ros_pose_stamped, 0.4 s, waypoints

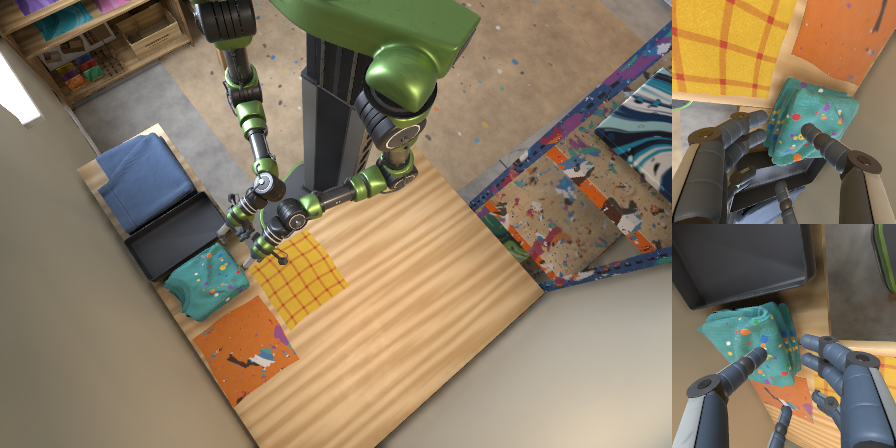R 430 -46 116, 48 -5 -88, -79 42 -45, 36, tips 0 -27 145, 12 26 146, -12 26 146. L 456 51 117, 43 -20 -88, 89 -4 45, 37, tips 0 28 145, 12 -26 147, -12 -26 146. Base. Camera 578 347 1399, -28 -11 -95, -57 82 7
right_pose: {position: {x: 0.4297, y: -0.0459, z: 0.1163}, orientation: {x: -0.518, y: 0.819, z: -0.154, w: 0.194}}
right_gripper: {position: 0.0363}
right_thumb: {thumb_x: 0.0000, thumb_y: -0.0273, thumb_z: 0.1453}
right_index: {index_x: 0.0115, index_y: 0.0261, index_z: 0.1465}
right_middle: {middle_x: -0.0115, middle_y: 0.0262, middle_z: 0.1465}
left_pose: {position: {x: 0.4563, y: 0.0513, z: 0.1166}, orientation: {x: 0.714, y: 0.656, z: 0.096, w: 0.225}}
left_gripper: {position: 0.0367}
left_thumb: {thumb_x: 0.0000, thumb_y: 0.0276, thumb_z: 0.1452}
left_index: {index_x: 0.0115, index_y: -0.0261, index_z: 0.1466}
left_middle: {middle_x: -0.0115, middle_y: -0.0264, middle_z: 0.1464}
base: {forward: 0.0000, left: 0.0000, turn_left: 0.000}

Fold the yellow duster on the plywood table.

right_pose: {position: {x: 0.4295, y: -0.0459, z: 0.1160}, orientation: {x: -0.518, y: 0.819, z: -0.154, w: 0.194}}
right_gripper: {position: 0.0366}
right_thumb: {thumb_x: 0.0000, thumb_y: -0.0277, thumb_z: 0.1456}
right_index: {index_x: 0.0115, index_y: 0.0262, index_z: 0.1464}
right_middle: {middle_x: -0.0115, middle_y: 0.0268, middle_z: 0.1464}
left_pose: {position: {x: 0.4561, y: 0.0517, z: 0.1166}, orientation: {x: 0.714, y: 0.656, z: 0.096, w: 0.225}}
left_gripper: {position: 0.0365}
left_thumb: {thumb_x: 0.0000, thumb_y: 0.0279, thumb_z: 0.1450}
left_index: {index_x: 0.0115, index_y: -0.0265, index_z: 0.1466}
left_middle: {middle_x: -0.0115, middle_y: -0.0263, middle_z: 0.1464}
base: {forward: 0.0046, left: -0.0172, turn_left: 0.073}
